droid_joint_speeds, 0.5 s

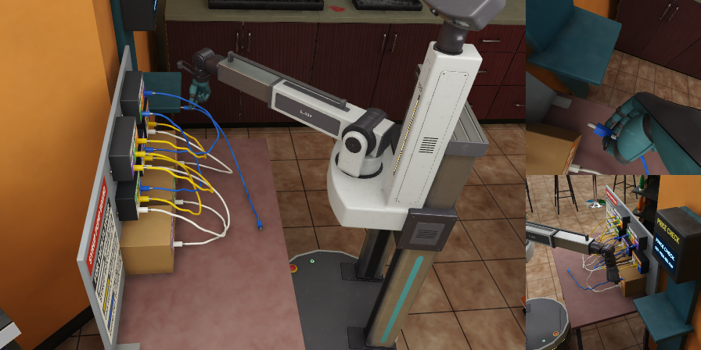R joints 35 90 219 -1 -78 67, 682 -399 985, 26 48 -84, -7 -85 -52, 10, tips 16 33 121, 24 60 122, 7 58 123, -8 28 64, -17 31 56. Torso joints 707. Base. Camera 389 1241 2095, -1 -75 -66, -100 -4 6

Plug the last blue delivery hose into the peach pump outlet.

[-0.22, -0.01, 0.086, 0.01, -0.03, -0.12, 1.00, 0.000, 0.000, 0.000, 0.000, 0.000, 0.000, 0.000, 0.000, 0.000, 0.000, 0.000, 0.000, 0.000, 0.000, 0.000, 0.000, 0.000, 0.000, 0.000]
